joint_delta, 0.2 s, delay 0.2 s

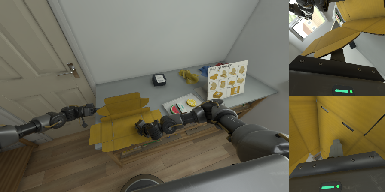R joints 55 27 -105 109 -7 -54 -10, 476 -30 836, 56 42 -72, -53 -48 -69, 0. L joints 65 43 -103 77 8 47 -74, 573 147 971, 9 -99 -14, 72 17 -68, 0. Torso joints 816. Base. Head -11 46. Camera 127 -15 1513, 68 -13 -72, -19 -98 0

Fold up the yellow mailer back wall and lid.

R497495500488484506508500 L485547502614423450639500 B500500500
